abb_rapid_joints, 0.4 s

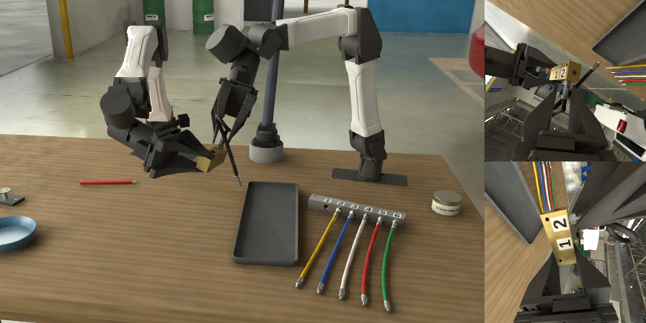R joints 15 27 91 10 31 51, 473 -22 1029, 17 93 -31, -4 32 94, 30. L joints 50 12 85 41 128 58, 416 -9 1056, 81 -1 -58, -22 92 -33, 25. Camera 1331 275 1420, -89 -23 -40, -26 97 1
T_ROB_R: MoveAbsJ [14.8,26.6,90.8,10.4,30.8,50.7], vmax, fine, tool0;
T_ROB_R: g_MoveTo 29.8;
T_ROB_L: MoveAbsJ [50.2,12.3,84.7,40.6,128.1,57.7], vmax, fine, tool0;
T_ROB_L: g_MoveTo 24.9;

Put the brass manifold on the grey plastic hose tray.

T_ROB_R: g_MoveTo 18.9;
T_ROB_L: MoveAbsJ [51.1,16.0,78.8,48.3,131.1,64.4], vmax, fine, tool0;
T_ROB_L: g_MoveTo 15.0;
